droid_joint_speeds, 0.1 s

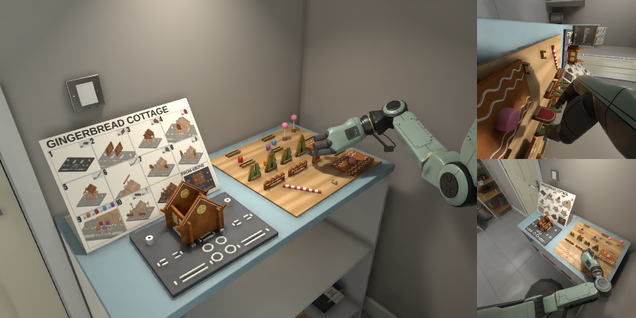R joints 17 4 97 62 -83 -142, 602 55 62, 79 26 -56, -30 95 2, 27, tips 19 24 149, 20 88 150, 8 52 90, -13 48 80. Torso joints 729. Camera -253 689 631, 80 -32 -50, -39 -92 -4

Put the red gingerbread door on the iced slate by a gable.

[0.00, -0.01, -0.01, 0.00, 0.01, -0.01, 0.77, 0.000, 0.000, 0.000, 0.000, 0.000, 0.000, 0.000, 0.000, 0.000, 0.000, 0.000, 0.000, 0.000]
